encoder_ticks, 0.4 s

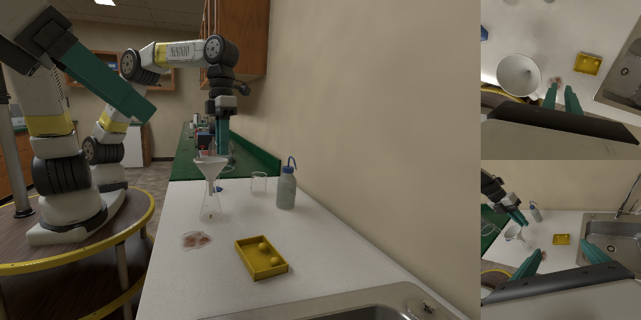R joints 70 0 -5 90 46 90 -102, 361 -519 377, 70 29 -65, 39 -92 0, 92. L joints -43 37 2 63 -4 83 54, 526 -252 260, 0 -10 -99, 16 -98 10, 19. Camera 435 -860 385, 22 94 -24, 97 -22 3
2849,2048,1987,3077,2576,3073,883,92,1563,2465,2076,2764,2004,2987,2664,19

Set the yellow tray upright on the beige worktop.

2849,2048,1988,3076,2575,3074,883,92,1531,2544,2046,2650,2044,3015,2858,19
